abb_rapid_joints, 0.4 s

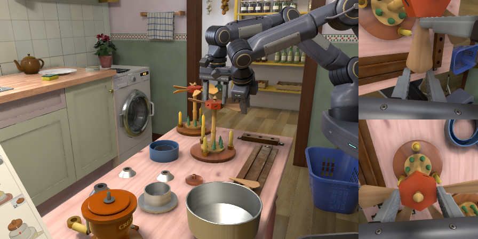R joints -12 56 10 49 -29 82 -32, 625 -95 216, 2 -2 -100, 83 -56 2, 59. L joints -35 58 -37 64 -141 -81 148, 531 -30 200, -24 -43 -87, -48 -72 49, 25. Torso joints 513. Base. Camera 831 951 482, -7 -95 -31, -100 7 -1
T_ROB_R: MoveAbsJ [-11.9,56.0,9.6,49.3,-28.8,82.1,-32.5], vmax, fine, tool0;
T_ROB_R: g_MoveTo 59.4;
T_ROB_L: MoveAbsJ [-35.4,58.1,-36.6,64.3,-140.6,-81.5,147.6], vmax, fine, tool0;
T_ROB_L: g_MoveTo 24.6;
Set_torso [512.6];
Set_base [0.0,0.0,0.0];

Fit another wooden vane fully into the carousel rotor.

T_ROB_R: MoveAbsJ [-11.8,56.9,9.9,47.7,-28.2,83.4,-33.4], vmax, fine, tool0;
T_ROB_R: g_MoveTo 49.6;
T_ROB_L: MoveAbsJ [-35.4,57.4,-36.7,65.1,-140.2,-80.2,146.8], vmax, fine, tool0;
T_ROB_L: g_MoveTo 22.9;
Set_base [0.0,0.1,0.0];
